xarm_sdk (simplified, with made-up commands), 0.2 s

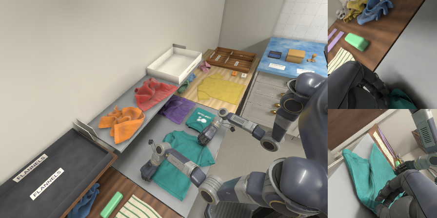R 414 -103 29, 33 36 -87, -3 93 37, 0, tips 15 47 121, 22 59 125, 4 58 124, -13 55 122, -27 56 109. L 611 251 15, 0 0 -100, -42 -91 -1, 0, tips 15 -44 122, 20 -57 125, 4 -55 124, -12 -52 122, -28 -54 110. Base. Camera 250 497 978, 43 -56 -71, -84 -54 -8
right.set_servo_cartesian([414.2, -103.3, 28.5, 156.9, 18.3, 174.2])
right.set_gripper_position(0)
right.move_thumb(15.3, 46.6, 121.2)
right.move_index(22.0, 58.8, 125.0)
right.move_middle(4.4, 58.5, 124.1)
right.move_ring(-12.7, 54.5, 122.1)
right.move_little(-27.5, 56.1, 109.1)
left.set_servo_cartesian([611.4, 251.3, 14.5, -179.7, -0.1, -25.1])
left.set_gripper_position(0)
left.move_thumb(15.3, -44.2, 121.8)
left.move_index(20.4, -56.9, 125.3)
left.move_middle(3.7, -54.6, 124.1)
left.move_ring(-12.3, -51.8, 121.9)
left.move_little(-28.1, -53.6, 109.5)
base.move(0.0, 0.0, 0.0)

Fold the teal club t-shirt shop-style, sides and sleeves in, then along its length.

right.set_servo_cartesian([414.3, -103.1, 28.5, 156.9, 18.2, 174.2])
right.set_gripper_position(3)
right.move_thumb(16.7, 56.1, 117.2)
right.move_index(20.2, 49.2, 121.8)
right.move_middle(3.9, 56.5, 122.8)
right.move_ring(-12.7, 55.3, 122.1)
right.move_little(-27.4, 56.6, 109.1)
left.set_servo_cartesian([611.9, 252.0, 20.7, -179.8, 0.0, -25.1])
left.move_thumb(16.9, -54.5, 117.7)
left.move_index(19.9, -45.9, 121.3)
left.move_middle(3.9, -52.5, 123.2)
left.move_ring(-12.3, -52.0, 121.9)
left.move_little(-27.9, -54.1, 109.5)
base.move(0.0, -0.1, 0.0)
